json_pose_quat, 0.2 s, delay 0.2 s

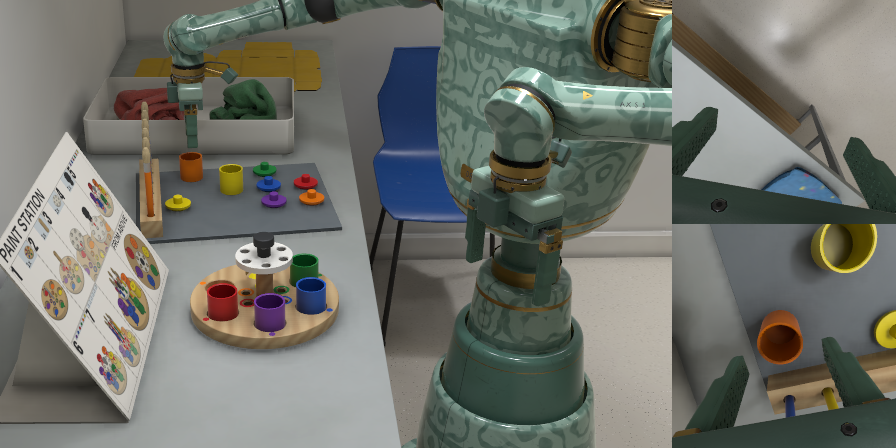R 374 -625 106, 2 1 -100, 38 93 2, 65. L 410 369 272, 1 0 -100, 0 100 0, 110. Base. Camera 1136 1109 843, -49 -75 -45, -84 54 1
{"right": {"position": [0.374, -0.625, 0.106], "rotation": [0.007, 0.191, 0.981, 0.009], "gripper": 0.065}, "left": {"position": [0.410, 0.369, 0.272], "rotation": [0.005, 0.000, 1.000, -0.001], "gripper": 0.110}, "base": [0.000, 0.000, 0.000]}

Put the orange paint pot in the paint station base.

{"right": {"position": [0.374, -0.628, 0.092], "rotation": [0.008, 0.191, 0.982, 0.003]}, "left": {"position": [0.410, 0.370, 0.272]}}
